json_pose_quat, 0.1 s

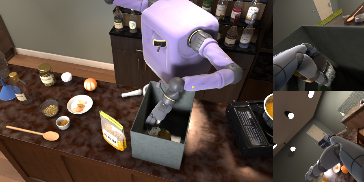R 369 -114 510, 37 93 10, 93 -36 -5, 83, tips 17 -11 104, 26 92 107, 7 92 107. L 518 517 114, 9 -17 -98, -89 -46 0, 74, tips 17 4 106, 26 -85 107, 7 -85 107. Camera 891 1082 988, -32 -63 -71, -88 48 -3
{"right": {"position": [0.369, -0.114, 0.510], "rotation": [0.432, -0.562, -0.364, -0.604], "gripper": 0.083, "thumb": [0.017, -0.011, 0.104], "index": [0.026, 0.092, 0.107], "middle": [0.007, 0.092, 0.107]}, "left": {"position": [0.518, 0.517, 0.114], "rotation": [0.051, 0.849, -0.519, 0.084], "gripper": 0.074, "thumb": [0.017, 0.004, 0.106], "index": [0.026, -0.085, 0.107], "middle": [0.007, -0.085, 0.107]}}

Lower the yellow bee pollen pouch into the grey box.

{"right": {"rotation": [0.432, -0.562, -0.363, -0.605]}, "left": {"position": [0.517, 0.517, 0.137], "rotation": [0.048, 0.849, -0.520, 0.084], "thumb": [0.016, 0.005, 0.106], "index": [0.026, -0.086, 0.107]}}
